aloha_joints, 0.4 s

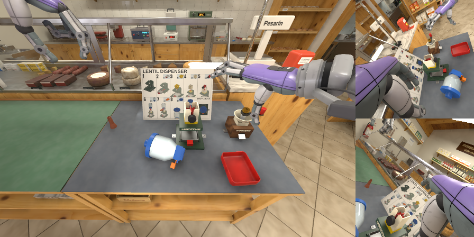R joints 74 71 -25 135 -102 53 -160, 460 -150 317, 35 31 -88, 67 57 47, 96, tips 15 -36 106, 21 130 107, 4 131 108, -13 131 104. L joints 128 58 -55 89 110 -98 -16, 479 250 429, 1 0 -100, -54 84 -1, 43, tips 15 -18 125, 24 -75 125, 7 -76 125, -10 -40 66. Torso joints 409. Base. Head 0 41. Camera 178 -1 497, 75 0 -66, 0 -100 0
[2.242, 1.008, -0.959, 1.548, 1.915, -1.715, -0.282, 0.44, 0.015, -0.018, 0.125, 0.024, -0.075, 0.125, 0.007, -0.076, 0.125, -0.010, -0.040, 0.066, 1.299, 1.244, -0.433, 2.357, -1.780, 0.923, -2.797, 1.00, 0.015, -0.036, 0.106, 0.021, 0.130, 0.107, 0.004, 0.131, 0.108, -0.013, 0.131, 0.104, 0.409, 0.000, 0.000, 0.000, -0.002, 0.721]

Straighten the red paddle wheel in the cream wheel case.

[2.242, 1.009, -0.959, 1.548, 1.916, -1.717, -0.283, 0.45, 0.015, -0.018, 0.125, 0.024, -0.075, 0.125, 0.006, -0.077, 0.125, -0.010, -0.040, 0.066, 1.298, 1.244, -0.433, 2.359, -1.783, 0.922, -2.795, 1.00, 0.015, -0.036, 0.106, 0.021, 0.130, 0.107, 0.004, 0.131, 0.108, -0.013, 0.131, 0.104, 0.409, 0.003, -0.009, 0.049, -0.002, 0.720]
